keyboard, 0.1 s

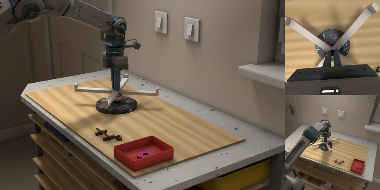R -103 505 1576, -1 100 1, 53 1 -85, 9. Camera 599, 0 33 95, 100 1 0

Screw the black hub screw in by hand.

> e10 x3
